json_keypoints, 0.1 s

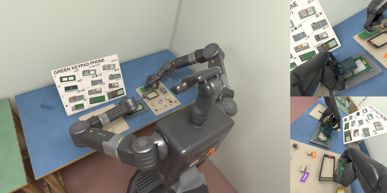R 517 -180 45, 0 0 -100, 35 93 0, 13, tips 17 28 106, 18 67 108, 6 44 74, -10 40 66, -22 39 60. L 456 34 25, 0 -21 -98, -100 1 -1, 27, tips 16 -18 107, 16 -76 108, 6 -45 63, -11 -42 56, -22 -42 51. Base. Camera -212 437 1015, 53 -41 -74, -54 -84 9
{"right": {"points": [516.1, -179.3, 165.5, 510.8, -194.8, 45.5, 522.4, -164.4, 45.5], "thumb": [16.8, 27.5, 106.0], "index": [17.7, 66.6, 108.0], "middle": [6.0, 43.5, 74.4], "ring": [-9.7, 40.0, 66.3], "little": [-21.6, 39.0, 60.0]}, "left": {"points": [455.2, 59.6, 142.2, 432.3, 34.3, 24.8, 479.2, 34.0, 25.1], "thumb": [15.9, -18.4, 106.6], "index": [16.1, -75.9, 107.9], "middle": [6.3, -44.6, 62.9], "ring": [-10.5, -42.2, 56.0], "little": [-22.2, -42.0, 51.1]}, "base": [0.0, 0.0, 0.000]}

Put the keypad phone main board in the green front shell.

{"right": {"points": [516.1, -179.2, 165.8, 510.8, -194.6, 45.8, 522.3, -164.5, 45.8], "thumb": [16.8, 27.2, 106.3], "index": [17.7, 66.7, 108.0], "middle": [6.0, 43.6, 74.6], "ring": [-9.8, 40.1, 65.5], "little": [-21.4, 39.0, 60.1]}, "left": {"points": [446.4, 30.4, 136.0, 430.9, 4.5, 18.8, 462.4, 4.1, 19.0], "thumb": [16.1, -23.2, 105.6], "index": [16.7, -71.7, 106.9], "middle": [6.3, -44.7, 62.8], "ring": [-10.7, -42.4, 55.7], "little": [-21.8, -42.1, 51.2]}, "base": [0.1, -0.2, 0.000]}
